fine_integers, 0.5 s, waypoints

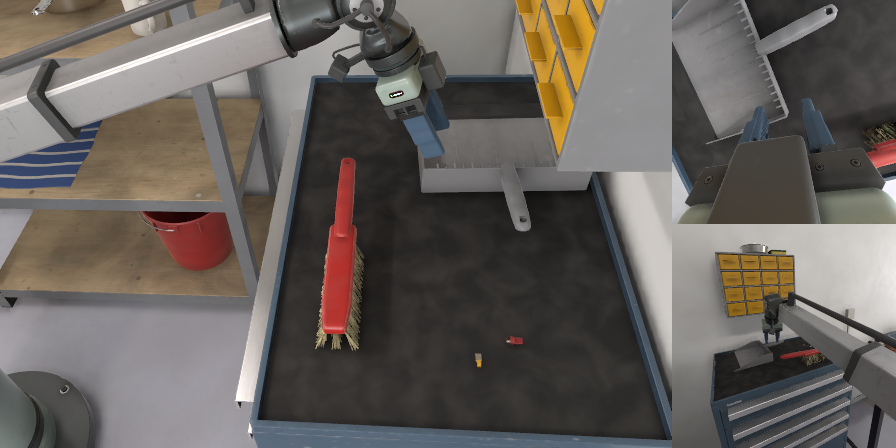R 719 841 116, 34 26 -90, 58 -82 -2, 45. Camera 1136 344 644, -54 41 -74, 65 76 -6
71869,84124,11600,-27910,-8838,-6145,4504

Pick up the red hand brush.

69761,78386,12143,-29842,539,-6844,4904
